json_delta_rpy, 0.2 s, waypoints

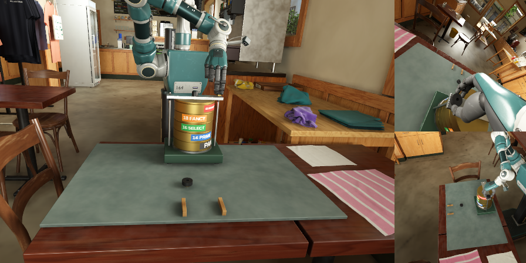R 431 51 267, -1 -1 -100, 94 -35 0, 26, tips 17 25 124, 24 67 126, 6 65 126, -10 42 56, -22 42 51. Base. Camera 1266 -281 412, -90 28 -33, 28 96 6

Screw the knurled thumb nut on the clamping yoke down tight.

{"arm": {"position": {"x": -2.5, "y": -1.4, "z": 0.0}, "rotation": {"roll": -0.4, "pitch": 0.2, "yaw": 16.0}, "grip": 0.28, "thumb": {"thumb_x": 0.0, "thumb_y": -1.0, "thumb_z": 0.0}, "index": {"index_x": 0.0, "index_y": 2.0, "index_z": 0.0}, "middle": {"middle_x": 0.1, "middle_y": 1.2, "middle_z": -0.3}, "ring": {"ring_x": -0.2, "ring_y": -0.3, "ring_z": 0.5}, "little": {"little_x": 0.6, "little_y": -1.0, "little_z": 0.6}}, "base": {"forward": -0.7, "left": -0.2, "turn_left": 0.0}}
